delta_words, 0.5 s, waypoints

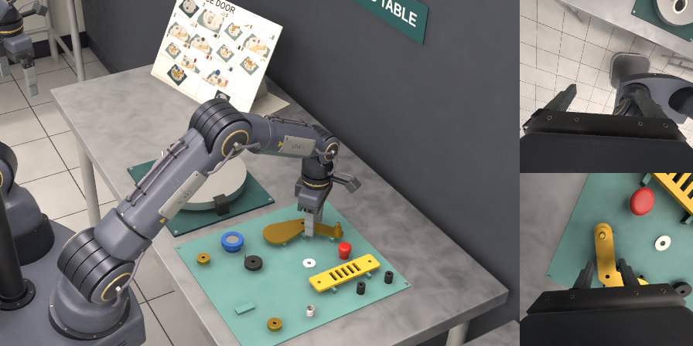R 133 1147 1336, 0 100 0, -38 0 -92, 46. L -537 863 1495, 0 100 0, 70 0 -72, 110. Base. Camera 1172, 0 60 80, 100 -1 0

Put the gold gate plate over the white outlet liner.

R down 1 away 1 tipaway 0 close 23 L right 0 tipaway 0 B500499500
